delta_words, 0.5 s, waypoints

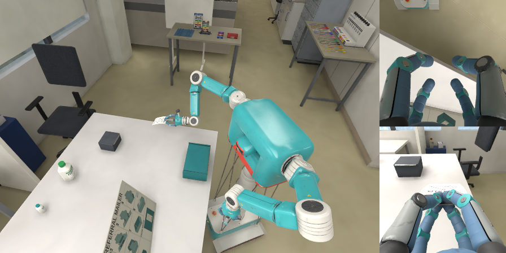R -145 1046 1097, -96 18 22, 28 69 66, 0, tips 0 -5 123, 6 0 124, 0 7 122, -7 0 122. L 207 1014 405, 0 100 1, 90 0 -43, 39, tips 0 26 123, 26 0 123, 0 -26 123, -26 0 123. Base. Camera 2097, 2 71 70, 100 -2 0

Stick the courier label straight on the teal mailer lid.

R away 1t500516489i481500488m500488493r512499493 L left 1 cw 1 open 1t500500500i500500500m500500500r499500500 B454515344
